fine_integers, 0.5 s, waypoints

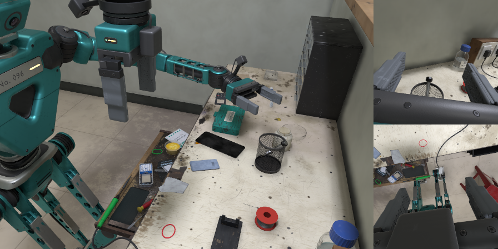R 492 -149 396, 0 0 -100, 0 -100 0, 94. L 696 264 203, 82 -57 -2, -57 -82 0, 94. Camera 700 -532 627, -25 80 -55, 95 31 2
49183,-14929,39567,31415,-6,8,9400,69628,26375,20289,18940,-5906,18536,9400

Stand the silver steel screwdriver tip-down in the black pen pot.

done
